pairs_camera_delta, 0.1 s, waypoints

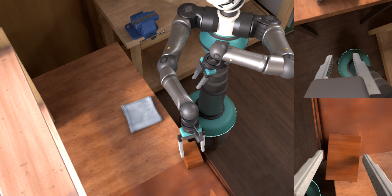R 191 225 1382, 14 77 62, -96 26 -12, 80. L 224 -74 1475, -25 49 84, -32 -86 40, 40. Camera 1350, -5 -56 -83

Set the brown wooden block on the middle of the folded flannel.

R: position x=+1 y=+18 z=+25 rotation rx=+0.0 ry=+0.0 rz=+0.5 | L: position x=+0 y=+0 z=-1 rotation rx=+0.4 ry=-0.8 rz=+0.3
